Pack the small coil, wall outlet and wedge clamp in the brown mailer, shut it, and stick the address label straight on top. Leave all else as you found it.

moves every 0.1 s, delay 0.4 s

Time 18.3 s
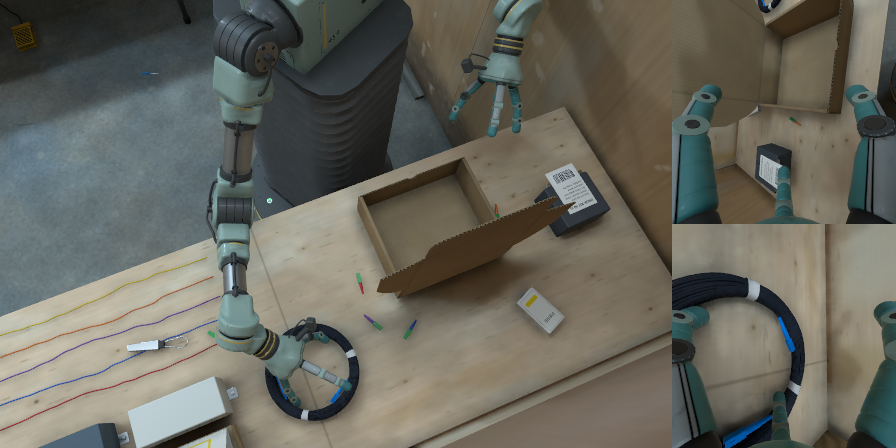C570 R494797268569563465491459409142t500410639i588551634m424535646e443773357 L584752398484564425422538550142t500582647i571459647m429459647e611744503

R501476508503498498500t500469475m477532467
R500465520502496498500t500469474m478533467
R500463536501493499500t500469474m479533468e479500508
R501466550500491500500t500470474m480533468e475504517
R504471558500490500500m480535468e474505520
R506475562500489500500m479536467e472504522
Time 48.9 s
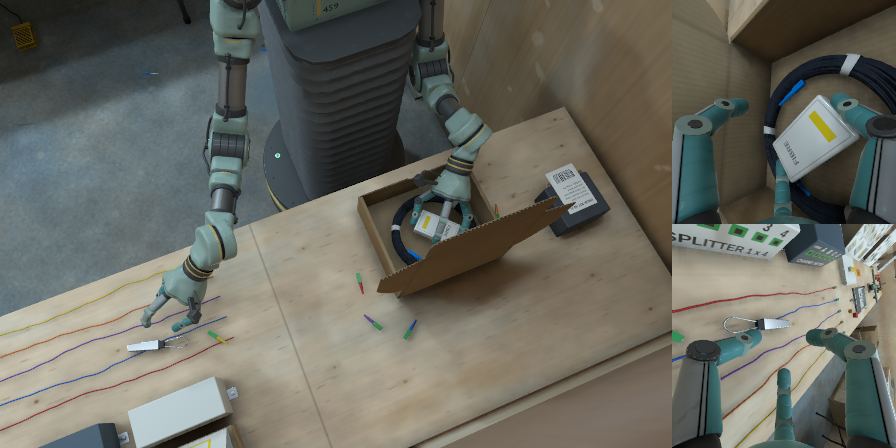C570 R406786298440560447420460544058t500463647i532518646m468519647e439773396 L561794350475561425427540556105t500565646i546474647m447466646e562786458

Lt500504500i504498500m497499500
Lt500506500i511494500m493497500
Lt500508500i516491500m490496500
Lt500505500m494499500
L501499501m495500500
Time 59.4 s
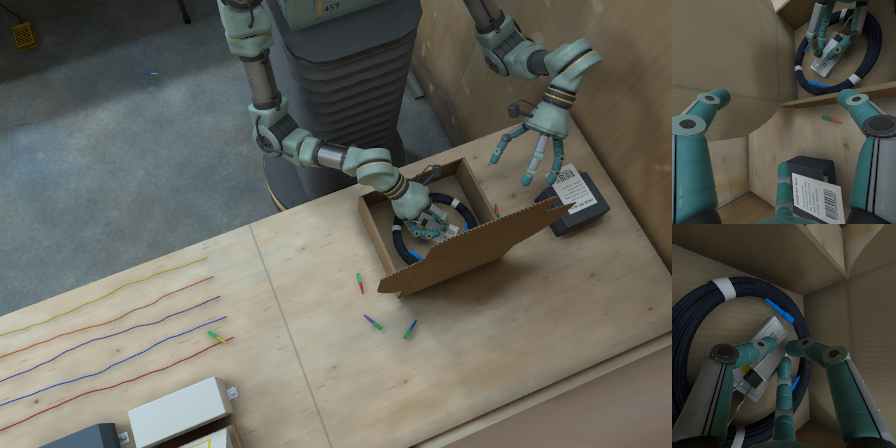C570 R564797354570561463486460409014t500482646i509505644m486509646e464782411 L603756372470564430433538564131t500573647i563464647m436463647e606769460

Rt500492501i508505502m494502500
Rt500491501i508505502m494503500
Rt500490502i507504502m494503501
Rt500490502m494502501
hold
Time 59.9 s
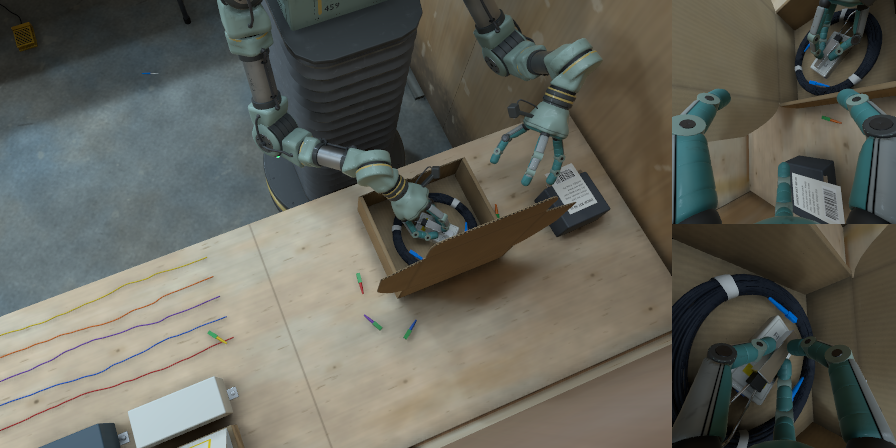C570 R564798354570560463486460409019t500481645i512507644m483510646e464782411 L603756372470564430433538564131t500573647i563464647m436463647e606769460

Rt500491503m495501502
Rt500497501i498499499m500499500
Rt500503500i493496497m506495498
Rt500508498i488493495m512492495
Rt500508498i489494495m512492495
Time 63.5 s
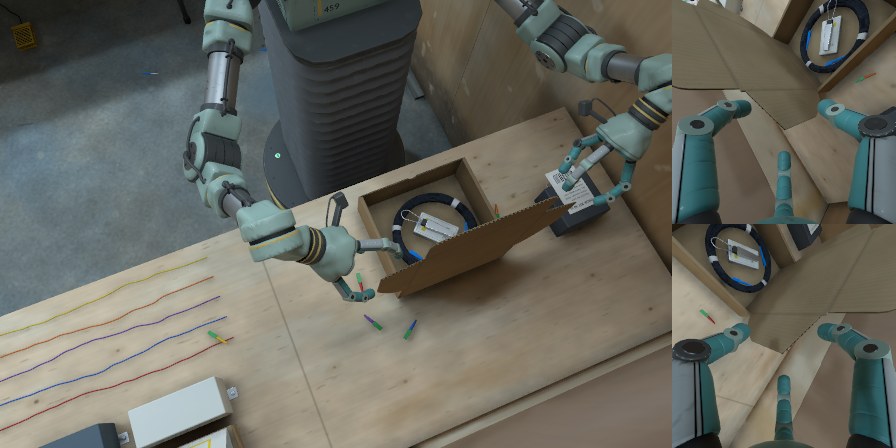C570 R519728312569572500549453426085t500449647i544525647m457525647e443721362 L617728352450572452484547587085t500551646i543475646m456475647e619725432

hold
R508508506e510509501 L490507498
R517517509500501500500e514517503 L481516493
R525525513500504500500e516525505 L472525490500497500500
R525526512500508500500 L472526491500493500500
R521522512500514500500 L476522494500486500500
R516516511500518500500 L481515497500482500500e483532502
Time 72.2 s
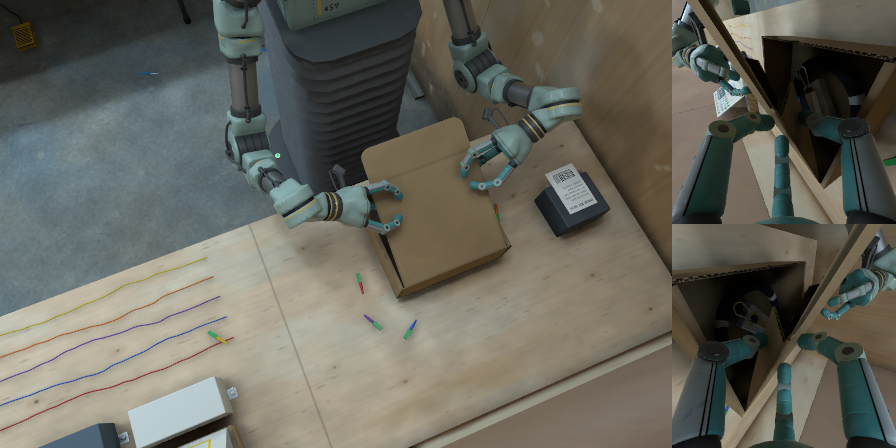C570 R533768356584550519554422467039t500471647i523513646m476514646e450774396 L577768374427550454514578561029t500526646i516488644m484487644e589776452

R454485509502503500500t500496499i505503500m496503500 Lt500499500
R462476528t500501500i501500500m499500500 Li502501501m497501501
R481469545500500500500m500499500 Lt500499500
R497469553498497500500t500503500i498499500m502499500e482499506 Lt500499500
R515473555496495500500t500503499i495497499m505497499e501501502 Li501501500
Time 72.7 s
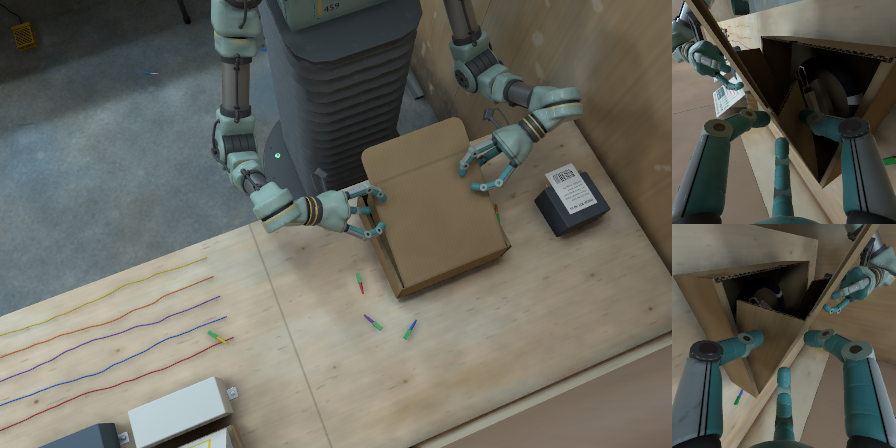C570 R519767353585550518553423464054t500465647i530517646m470518647e438773396 L577769374427550454515578561037t500528647i522486646m480485646e589776452

R527477553495494500500t500502500i497499500m502499500e516503498
R537482550494494501500t500503499i496498499m504498499e528503494
R543486546493493501500t500502501i499500501m501500501e537503492 Lt500499499i501501500
R546490541493493501500t500502499i497498499m504498499e544503493
R546494537492493500500t500501501i499500501m500500501e547502495
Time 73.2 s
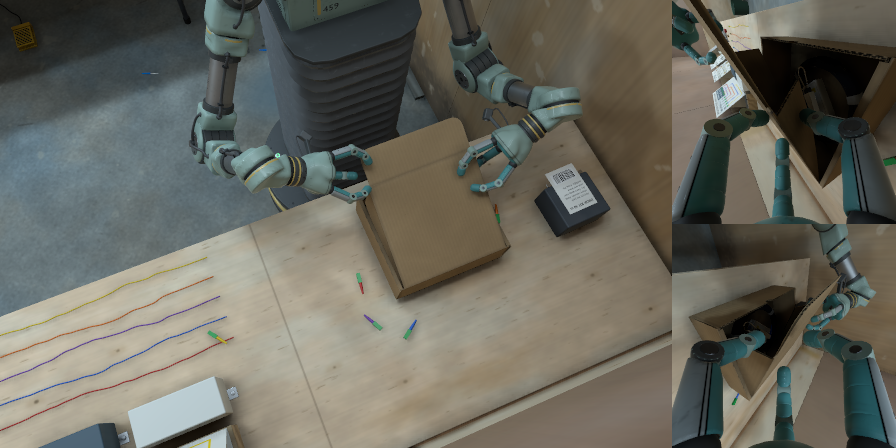C570 R518755374584551519554422469048t500468646i527516646m473516646e431773398 L577768374427550454515578561039t500528647i523485646m479485646e589776452

R544496531492493500500t500503499i496498499m504498499e547502497
R540498525492493501500t500501501i500500501m500500501e544500498 L500499502i501501500m498502500
R533500517492493501500t500503499i496498499m504497499 L509498505t500501500i503500500m496500500
R525502511492493501500t500500501i501500500m499500500 L521498508t500502500m495500500
R513511510493495500500i501500500 L534495505500497500500t500511500i511495500m488495500e521490502
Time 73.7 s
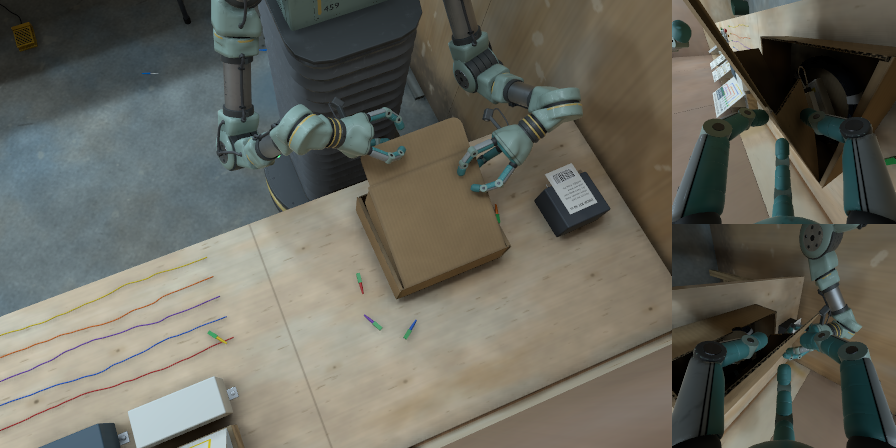C570 R537752392581554521558420483042t500470646i525515646m475515646e448774396 L577768374427550454515578561040t500529647i524485647m479485646e589776452

R504519511495498500500 L541492497501495500500t500503500i504499500m494499500e522485494
R497523511497500499500 L539487478503490501500t500510500i511495500m489495500e513480477
R495522509497500499500 L531484460504487502500t500502500i503499500m496498500e503476462
R495520507497500499500 L522485445505483502500t500511500i510495500m490494500e489475451
R496519507497500499500m500500501 L515488439506481502500t500503500i502498500m497498500e480474448
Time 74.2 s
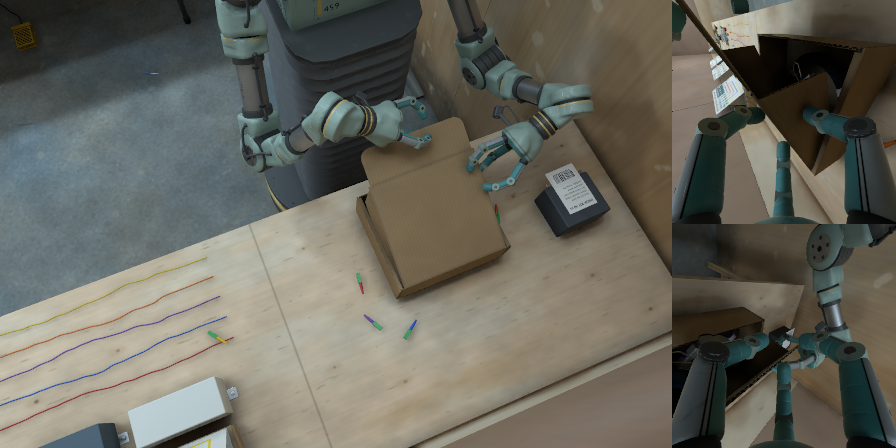C570 R547754397579557522560420496040t500472647i524514646m476514646e459774396 L585768375427550453514578562054t500536647i530482647m471483647e593775454

R496520507497501499500m500499501 L509493437507479502500t500510500i509495500m491495500e473475451
R496521507497501499500 L504497438507478503500t500503500i503498500m497498500e471475455
R497522507497501499500 L500502440507477503500t500511500i510495500m491495500
R497523506497500499500 L498506442506477502500t500503500i503498500m497498500
R497523506496500499500e500512534 L496511445506477502500t500510500i509495500m491495500
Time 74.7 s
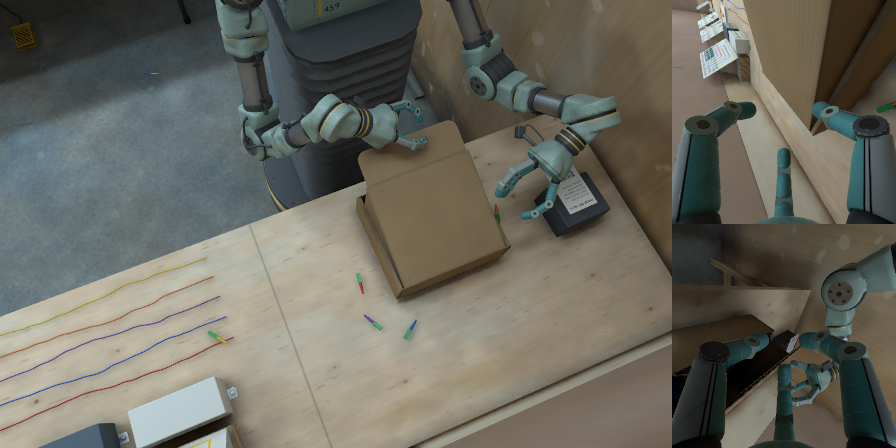C570 R546763400580557520558419500042t500471647i525514646m475515647e457782407 L597763356437551442497573568073t500545647i538478647m462478647e594765440

R497523505496501499500m501498499 L494514447506477502500t500503500i503498500m496498500
R498523505496501499500 L492518451507477502500t500511500i510494500m490494500
R499523504497501499500 L489521455507477502500t500504500i504498500m496498500
R499523503497501499500 L487525461506477502500t500511500i510494500m491494500
R499522502497501499500 L486528467506478502500t500503499i502498499m498499499
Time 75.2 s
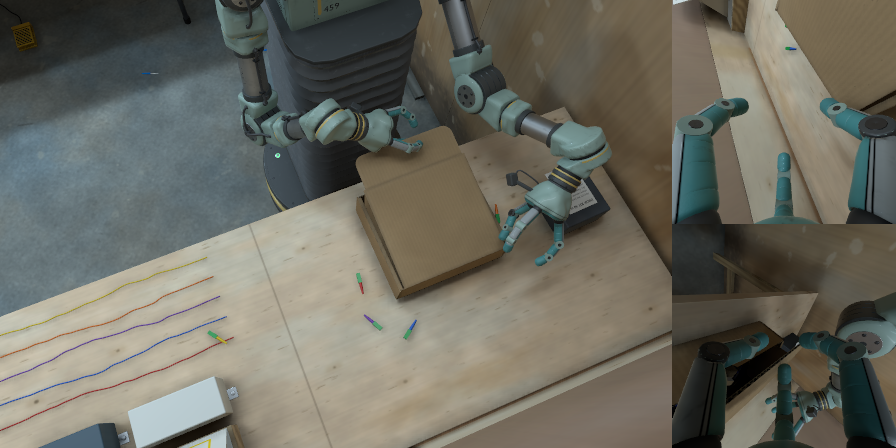C570 R545774402581557516557418504042t500471647i525514646m475515647e456789425 L598767328457556429469564570097t500557647i549472647m451472647e582754423

R499519502495500500500 L485528475505481502500t500511499i509495499m491495499
R499515501494500500500 L485527483505484501500t500502500i502499500m498499500
R500511500494500500500 L487524494503488501500t500508500i508496500m492495500
R500509499494500500500 L490519503m495497500
R501511497491499501500m499498500 L494511506500496500500
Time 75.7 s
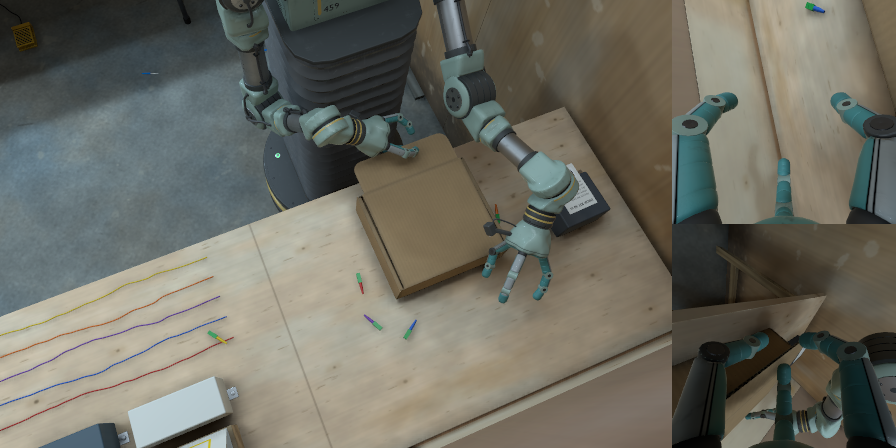C570 R545784403582556512556417507041t500471647i525514646m476514647e455791435 L594777312476562425447556563115t500566647i556467647m444468647e576751418

R502514495488498502500e495501500
R503518493485497503500e490500495
R503519490483497504500m496496501e491500495 Lt500502499
R504518488484497504500m494496502
R504514488486498504500 Lt500503499
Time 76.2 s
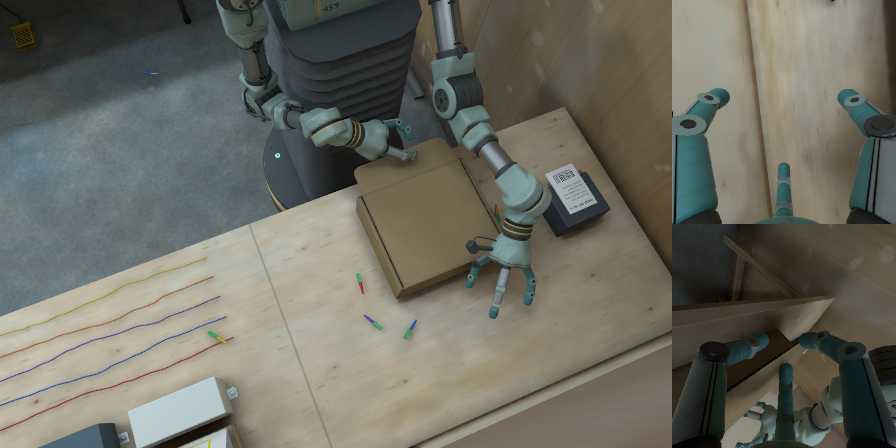C570 R545789402582557506556419518040t500471647i525514646m478516646e455792441 L590785309486564425438553557132t500573647i565463647m436463647e570753418

R503509491491499503500m492496502
Rt500500499m490496502 Lt500504499
Rm489496503
R500501498t500502499m488495504 Lt500504498
Rm487495504
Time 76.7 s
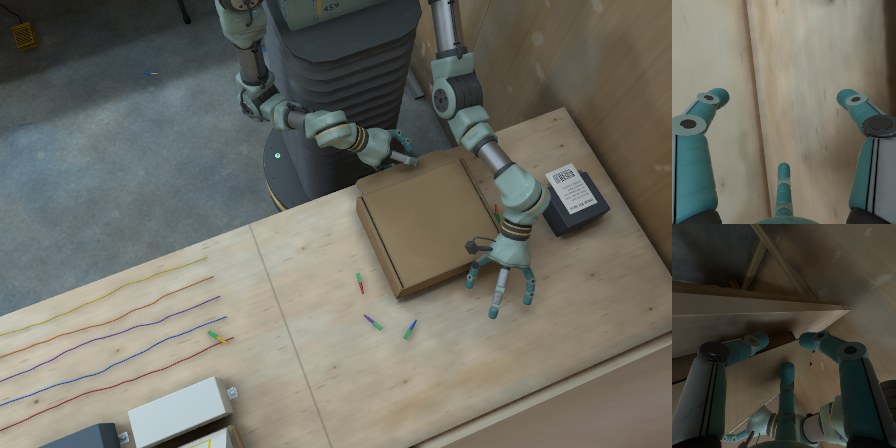C570 R546796398579561497558427536039t500471647i525514646m481517645e452792441 L590786309486564425438553557132t500573647i565463647m436463647e570753418

Rm486495504
Rt500502499m486495503
Rt500502499m485494503
Rm484494503
Rt500502500m484493503
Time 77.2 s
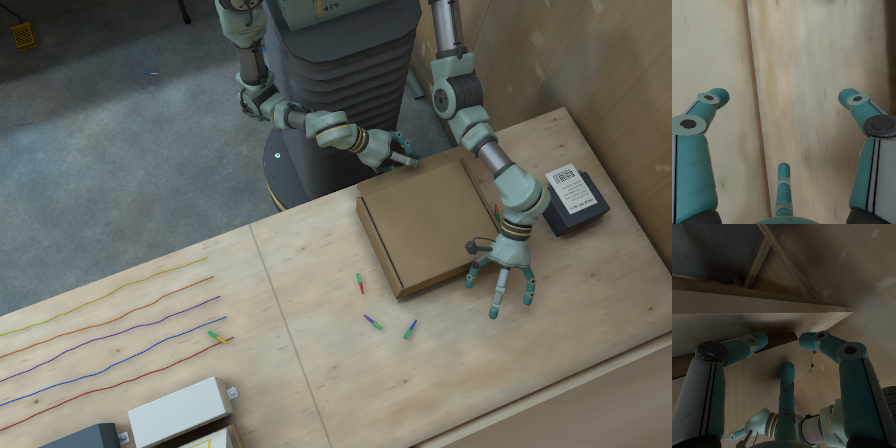C570 R546796398579561496558428538040t500470647i525514646m480517646e452792441 L590786309486564425438553557133t500574647i565463647m436463647e570753418

Rt500501500m484494502e488497479
Rt500499501m484494502e475493463
R500499497e466489451 Lt500504499
Re468485449
Rm484496501e471482448
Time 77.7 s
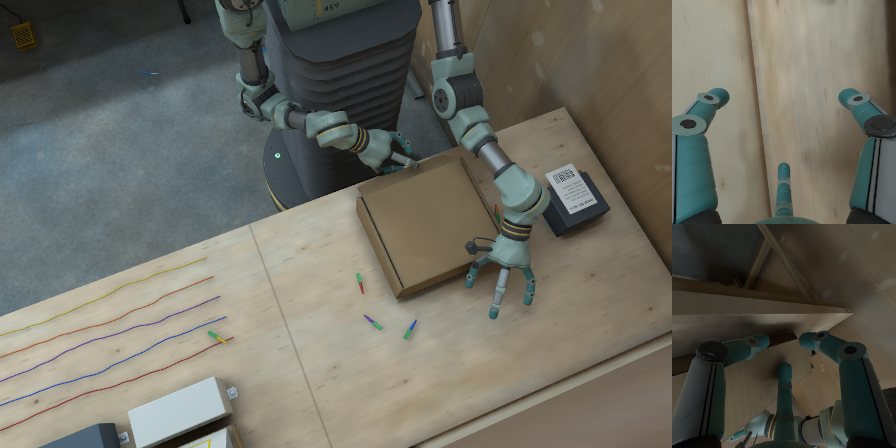C570 R546797398579561496558428538039t500473646i525514646m477514647e451792440 L590786309486564424438554557133t500574647i565463647m436463647e570753418

Rm484497501e474479449
Re478477449 Lt500502499
Rm485498502e481475451
Re485473452
Re488471454 Lt500502499
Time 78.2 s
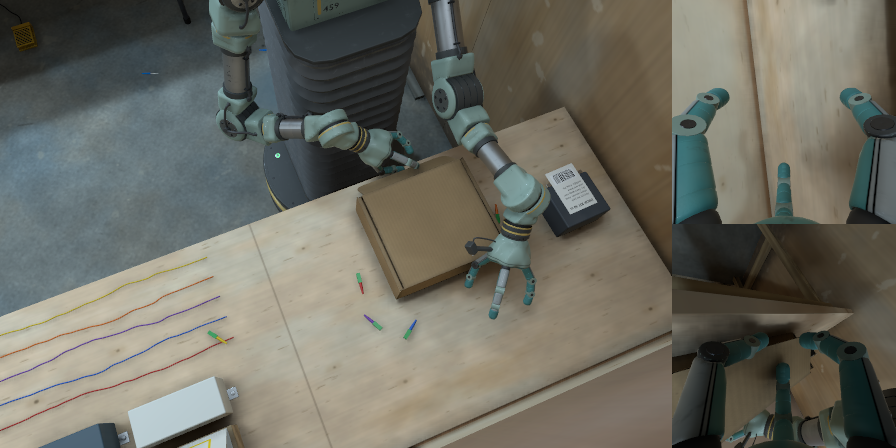C570 R546797398579562496558428538041t500471647i525514646m475513647e438786420 L590786309486564424438554557134t500576647i565463647m436463647e570753418

R499497497500500500500m486499502e492471457
R499488496500500499500e495475465
R500477495499499497500
R502468494499499496500m488499501 Lt500502499
R503463491498498495500t500501499m490499501
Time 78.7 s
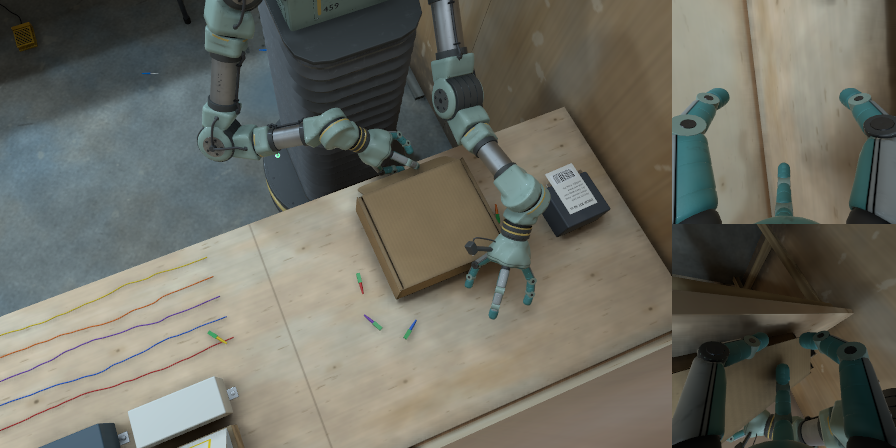C570 R546797398579562496558428538041t500471647i525514646m474513647e432778405 L590786309486564425438553557133t500575647i565463647m436463647e570753418

R504462489498499495500m491500501
R505463487498499495500t500502499
R506468487499501496500i499500500m497501500
R506473488500503496500t500506498i495497498m507498498
R507484491503508495500t500510497i490494496m513495496
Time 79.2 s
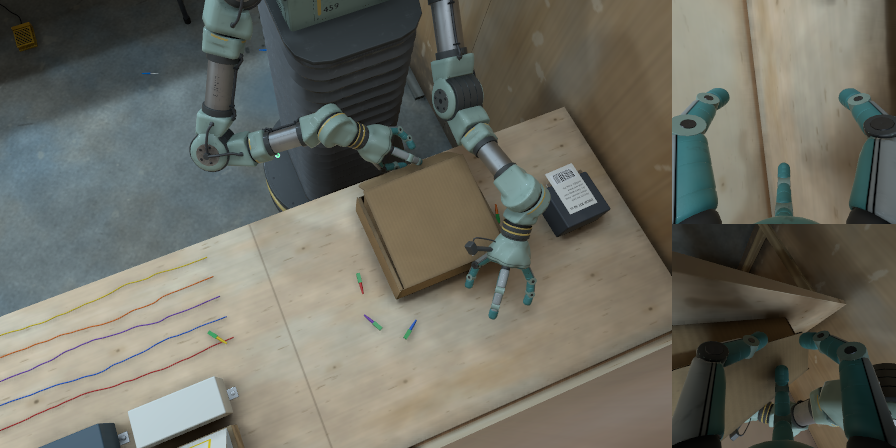C570 R547786396582558497553426541044t500470647i525514646m471513647e431770395 L590786309486564425438553557133t500574647i565463647m436463647e570753418

R508493495505514494500t500512496i487493495m516492495
R509497496507518493500i491495496m511495496
R509498497508519493500t500500501i508505503m494504503
R509498497509519493500t500499501m489506505 L498501504
R509499497510519493500t500499501m484506507
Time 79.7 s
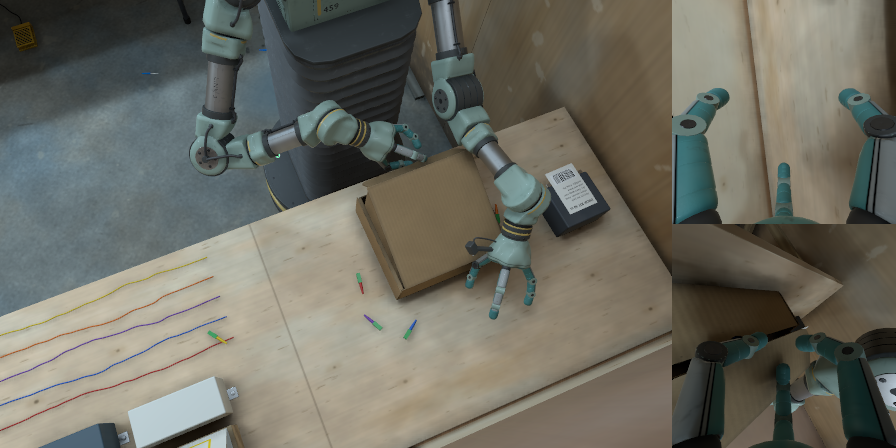C570 R549776392585552493551421535030t500471646i516509643m481510644e432768392 L590785309486564424438554557133t500574647i565463647m436463647e570753418

R509499497511519493500i505503502m482506506
R509499497512519492500t500503499i502501501m479506507
R509499496512518492500t500504498m477507506 Lt500504498
R508499496512517492500t500502499m478506505
R506501496509515494500m478505504
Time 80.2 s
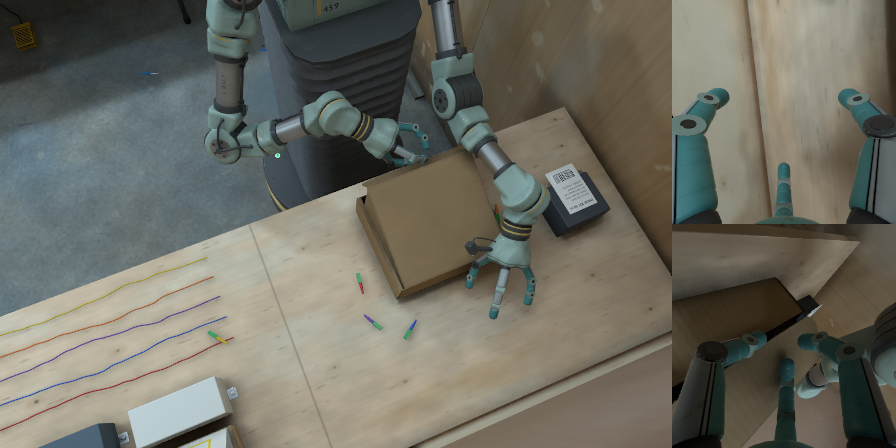C570 R552777391586545476548413509035t500468648i524514646m487512643e438780407 L590785309486564424438554557133t500574647i565463647m436463647e570754418

R504505497507513496500t500499500m479505503 L498500504
R502512500503511499500m480504503 Lt500506498
R501518503502510502500
R500522504500509504500m485500501
R500521504500508504500m489500501
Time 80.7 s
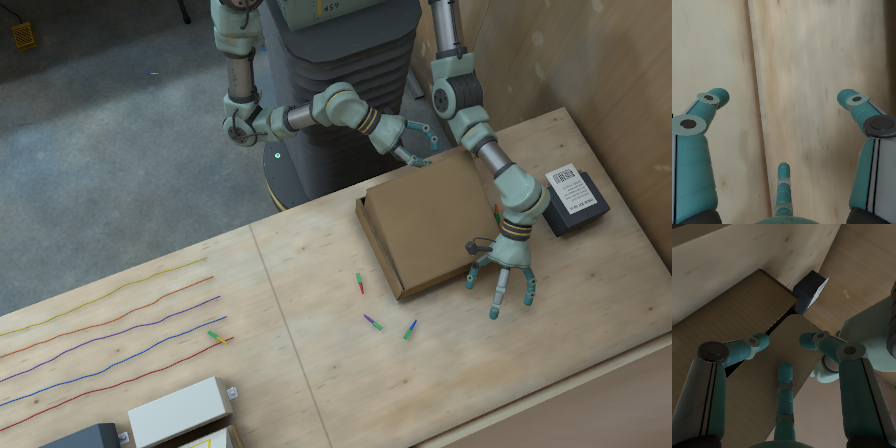C570 R555777390583541462539409486041t500472646i525514647m476516647e446788423 L591785309486564424438554557132t500573647i565463647m436463647e570753418

R500514503m493500501
R500507502500503501500m497500500
Rm500499500
Rm502499500
Rm504499500 Lt500502499
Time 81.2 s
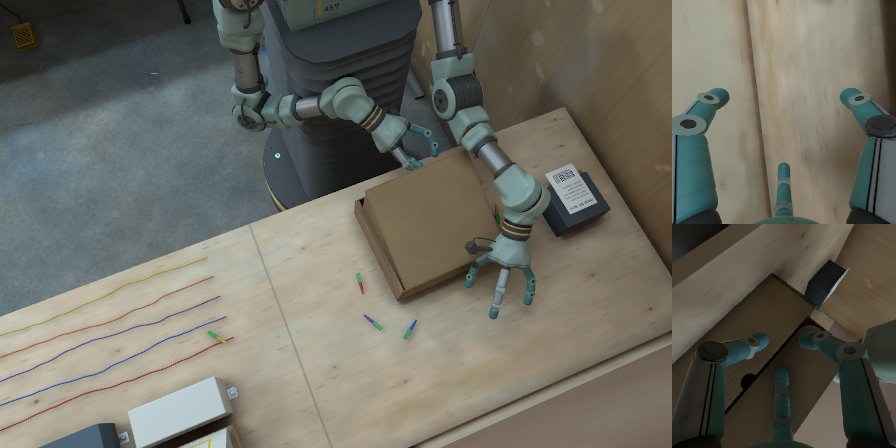C570 R555785391576544452540410481049t500471646i525514647m464516648e449791435 L590786309486564425438553557134t500576646i565463647m436463647e570754418

Rm504499500
Rm505500500
Rm504501500
Rm503501500 Lt500501500
Rm502502500
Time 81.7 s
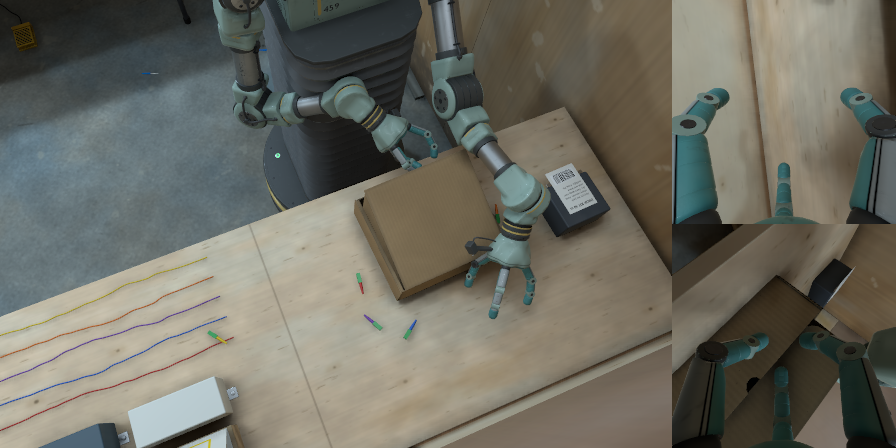C570 R555786391576544451540410481045t500471646i525514647m469514648e449791436 L590786309486564425438553557134t500576646i565463647m436463647e570754418

Rm501502500
hold
hold
R500501500 Lt500501500
R500504500m498503501
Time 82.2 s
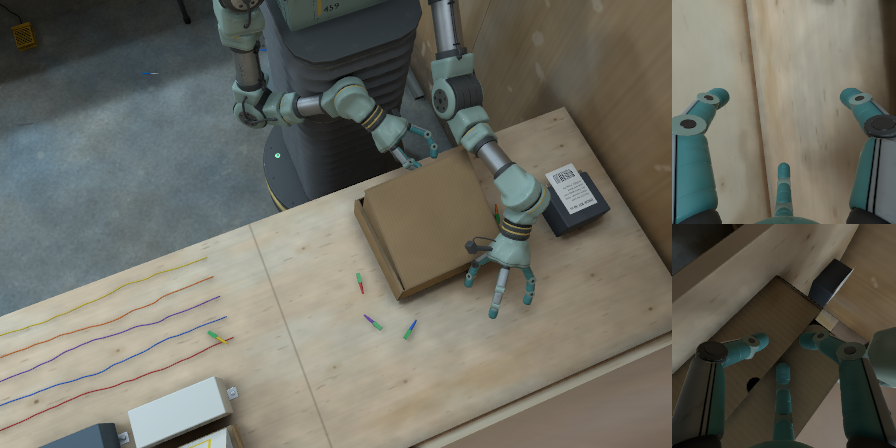C570 R555786392576544452540410481041t500471646i525514647m475513647e449791436 L590786309486564425438553557134t500576646i565463647m436463647e570754418

R500506500
R501507500 Lt500500499
Rm497502501
Rm496502501
R500501500
hold
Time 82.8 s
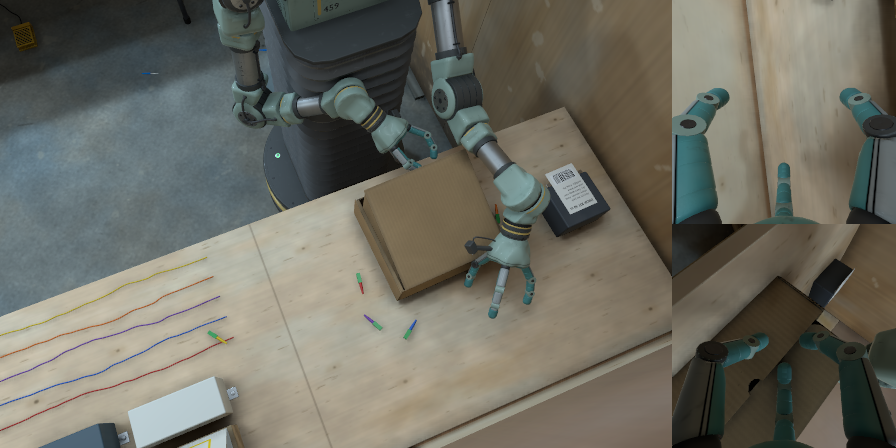C570 R555787391576544452540410481040t500471646i525514647m477514646e449791436 L590786309486564425438553557134t500575647i565463647m436463647e569754418

Rm496500501
R499500501500499500500m495500501
R497499505501495501500m495499501
R495498511501489503500
R493494514501483504500m495498501 Lt500503500
R491491515501479505500
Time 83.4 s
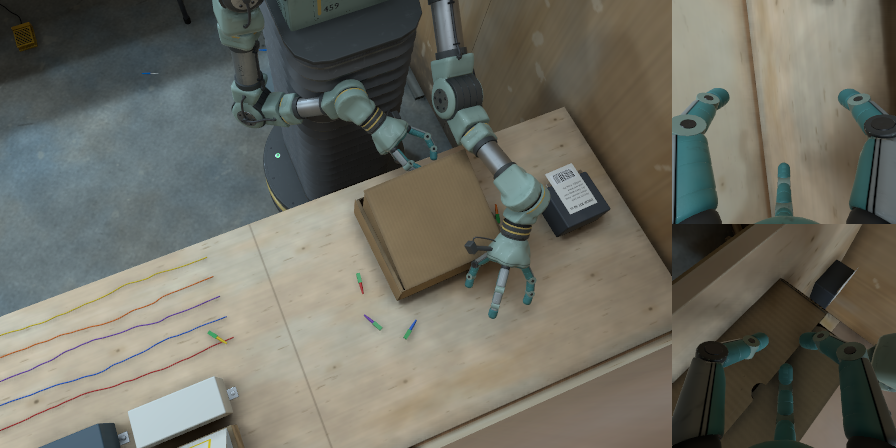C570 R555788391576544452540410481041t500471646i525514647m477516646e448791436 L590786309486564425438553557133t500574646i565463647m436463647e570754418

R491485512501477505500
R492480508501476505500m502499500
R493475503501476505500m504500499
R494472499501476505500 Lt500499500
R495469494502476505500
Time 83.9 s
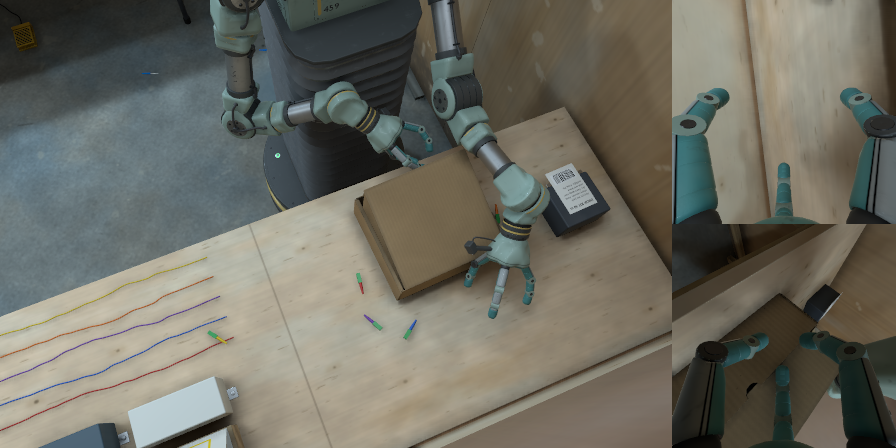C570 R552786397582548470548413490044t500471646i525514647m471514647e441787422 L590786309486564425438553557134t500576647i565463647m436463647e569754418

R496468492502476506500
R497466488502476506500m501500500
R498464487501477506500 Lt500499500
R499464484501477505500
R501464483501477505500
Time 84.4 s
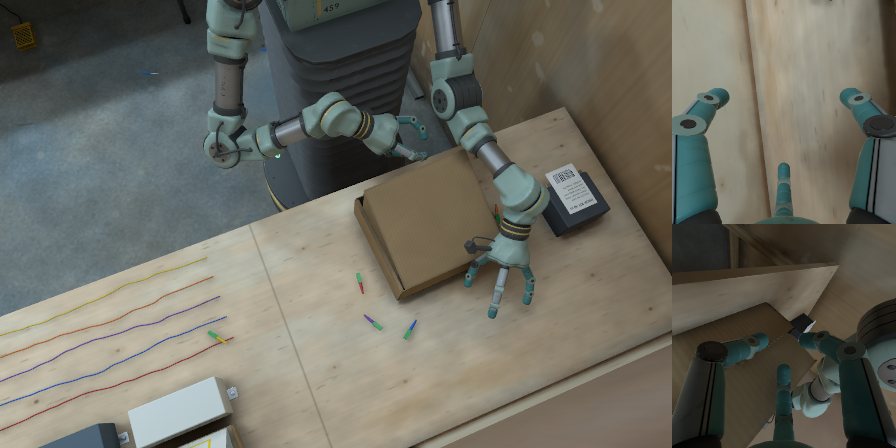C570 R550775397583555501555417506042t500471646i525514647m474515647e437771394 L590786309486564425438553557134t500575647i565463647m436463647e569754418

R502466481501477505500
R504467478501478505500
R508472470501484503500
R513481463
R516502464
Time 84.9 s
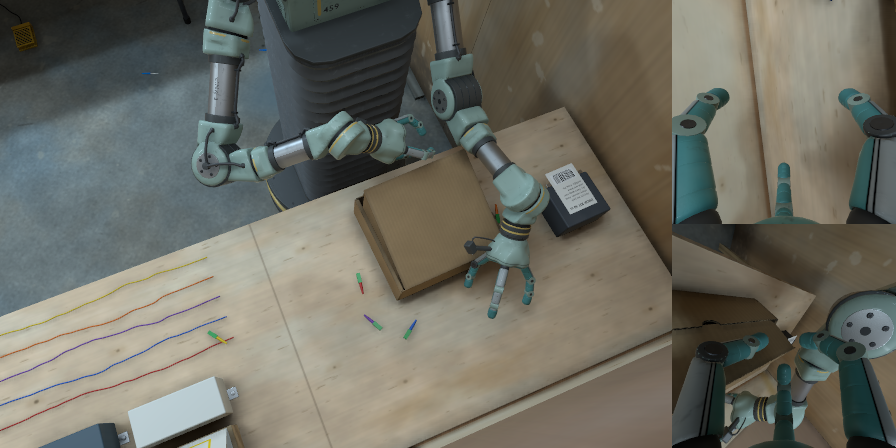C570 R549761390574561528556421525041t500471646i525514647m475514647e440748373 L590786309486564425438554557133t500574647i565463647m436463647e569754418

R516522473
R509535488e512523511
R503537500
R498535507
R497534509t500498501
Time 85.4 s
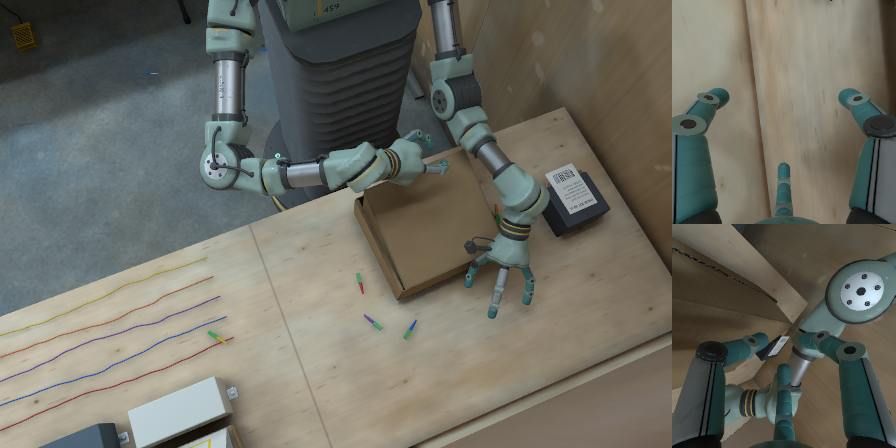C570 R554757376567563539554422532041t500471646i525514647m475514647e449739368 L590786309486564425438554557133t500574647i565463647m436463647e569754418

R497529507
R498524505t500498501
R499519503t500498501 Lt500501500
R500515502
R500509502
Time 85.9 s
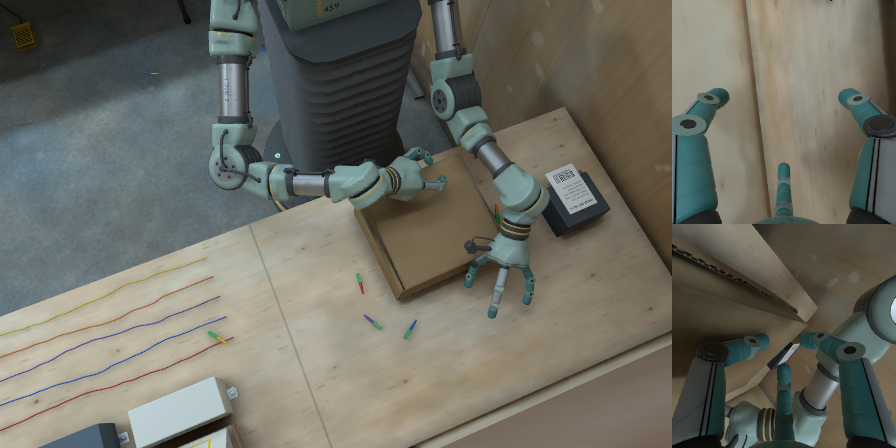C570 R555771376567563539554422532041t500472646i525514647m475514647e449747372 L590786309486564425438554557133t500574647i565463647m436463647e569754418

hold
hold
Rt500498501
hold
hold
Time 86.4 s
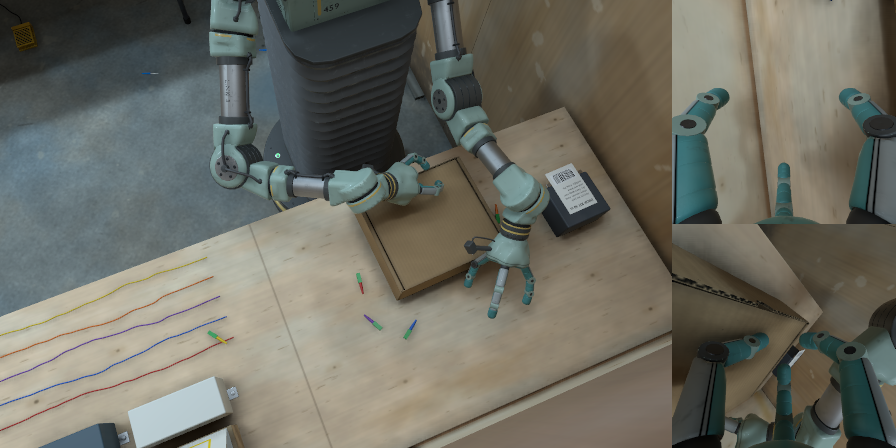C570 R554778377567563539554422532041t500472647i525514647m475514647e448752375 L590786309486564425438553557133t500575647i565463647m436463647e569754418

R500489501501501501500 L501484499
R500479500502503501500t500501500 L502471498t500496500i497502500m504502500
R499476497505508503500t500505498i495497498m505497498 L505463501497497502500t500495500i496502500
R497481493509513505500t500509497i491495497m509495497 L508468510495494503500t500495500i493504500m504503500
R495488487512517507500t500502500i498499500m502499500 L513476525493491504500i496502500m504503500
R493491482513518508500t500501500i499499500m501499500 L518479537493490504500t500494500i494503500m507504500
R492493477513518508500t500499501i502501502m498501502 L523483550493490504500t500491500i496502500m504502500
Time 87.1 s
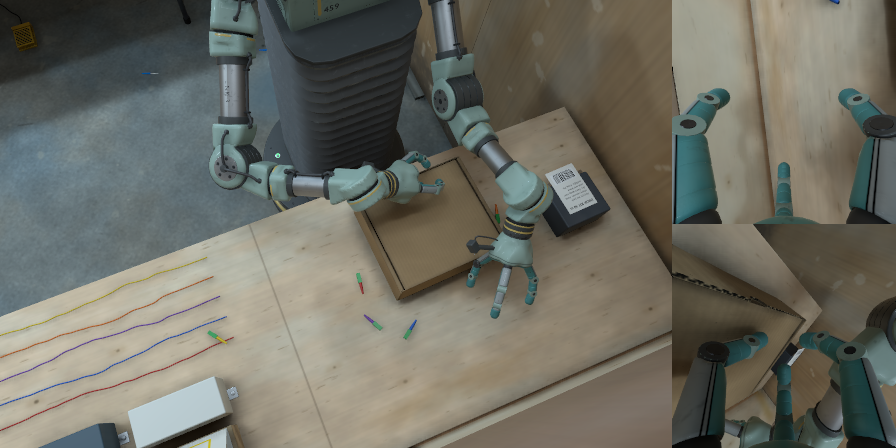C570 R554774377568563538557422528040t500472647i524514646m476514646e448750373 L591779308486564424437554556127t500572647i562464647m439464647e569752417

R491495474513518508500t500502499i497498499m502498499 L525486557493491504500t500491500i493504500m507504500
R491495472512519508500t500502501i499500501m501500501 L527490562494492503500t500492500i492505500m504502500e490530528
R490496471512519508500t500502500i498499500m502499500 L527494563494492503500t500494500m507504500
R491495472512519508500t500505499i494497498m506497498 L526497564495493503500t500494500i496502500
R491495472513519508500t500501500i500500501m501500500 L526500564495493503500t500494500i494504500m507504500
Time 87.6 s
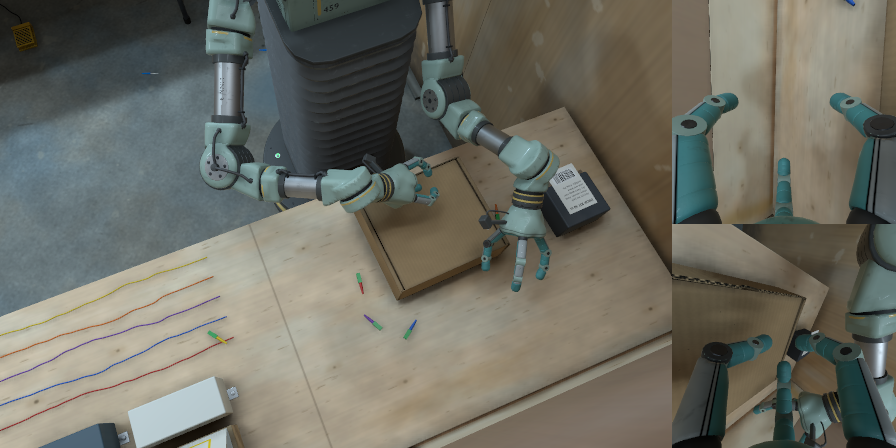C570 R552770370569564533568426501032t500476646i520512646m479512646e445745371 L598771321493556417428555543112t500563647i555468647m445468647e565761423

R491494474513518508500t500503499i497498499m503498499 L526503565495494503500t500494500i492505500m509505500
R492494475513518508500t500501501i500500502m499500502 L526506565495493503500t500494500i493504500m507504500
R492494476512518508500t500501500i499499499m500499500 L525509565495493503500t500494500m509505500e502523538
R493494477512519508500t500504499i495497498m505497498 L523510564495493502500t500492500i493504500m507504500e500521539
R492494477512519508500t500501500i500500501m501500500 L522513564494493502500t500489500i491505500m505503500e499520541
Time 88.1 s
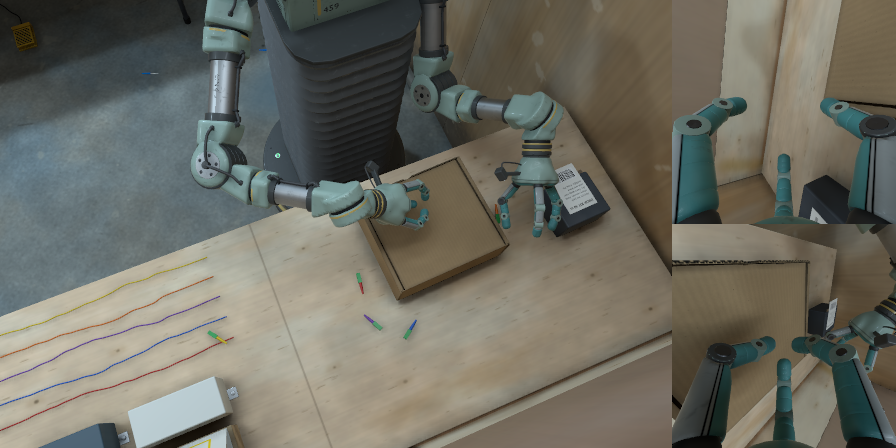C570 R547769355570567525571439464024t500480646i517510646m483510645e442739368 L610769351501548412421554529088t500552647i545474647m455474647e561776439

R492494477512518508500t500502499i497498499m503499499 L521515564494493503500t500497499i494503499m504502499e498519544
R492494478511516507500t500500501i501500502m499501502 L521516564494492503500t500497500i498501500m503502500e496517545
R493496482509513506500i499499499m500500501 L520515560494492503500t500495500i495503500m504502500
R496497489505508503500t500504499i494497498m505497498 L514511542t500495500i496502500m504502500e502511542
R498498495502504502500t500499500i499500500m500499500 L507506522t500495500i495503500m504502500e511508539
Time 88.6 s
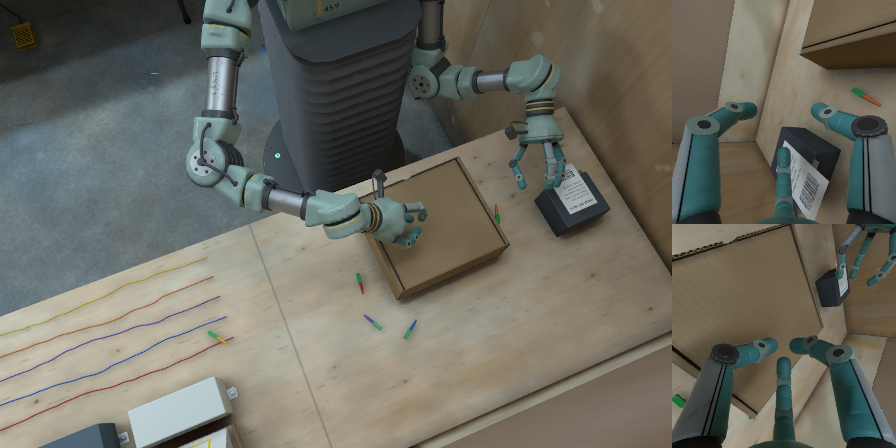C570 R544767346568571520564455438018t500483645i514508646m485508645e441733366 L620773375508542409417553517067t500541647i536480647m464479647e561784453

Rt500503499i495497499m505497498 Lt500495500i496502500m504502500e519505537
Rt500500501i502501502m499501502 L500500502t500495500i496502500m504502500e522503537
Rt500502500i499499500m502499500 L504503516498498501500t500495500i496503500m504502500e518502546
Rt500498501i503502501m498501501 L511507536496495502500t500495500i496503500m504502500e506502550
Rt500499501i502501501m499501501 L515510550494493503500t500495500i496503500m504502500e495502548
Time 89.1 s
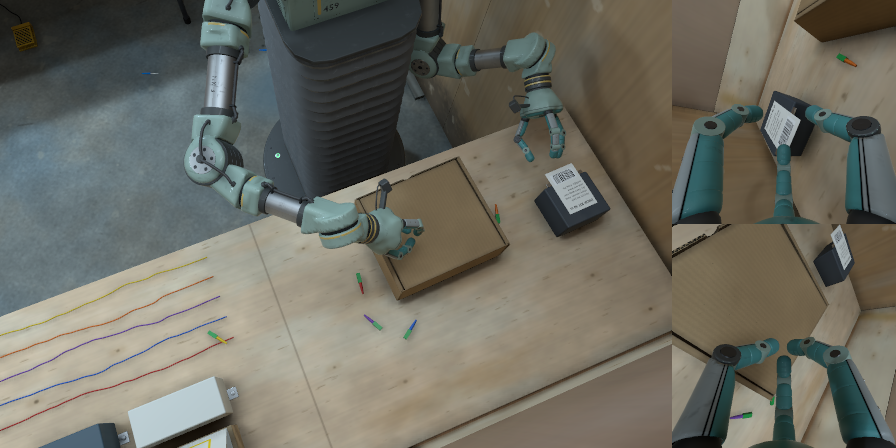C570 R542766339566573517557466425013t500484645i511507645m487507645e442729364 L627778394514536408414551507054t500535647i530483647m469482646e563791476

L516508551494493503500t500495500i495502500m504503500e490501538
L511505536496495502500m504503500
L506502519t500499500i499500500m501501500
Lt500496499i495503498m504502499
Lt500499500i500501500m501501500
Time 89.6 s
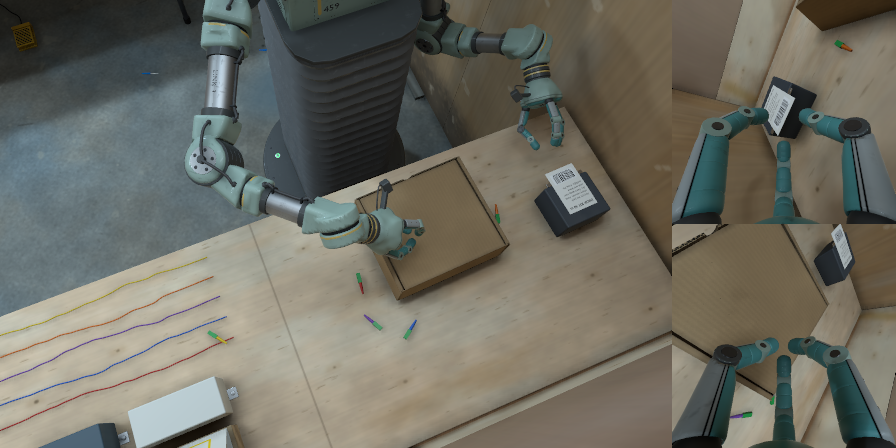C570 R542766339566573517557466425015t500484647i513507646m487508646e442729364 L631781408519532407413548499040t500527647i524487647m475485646e566792496

Lm501501500
hold
L501502494t500501500
L503508484i500499500
L507514471500501500500
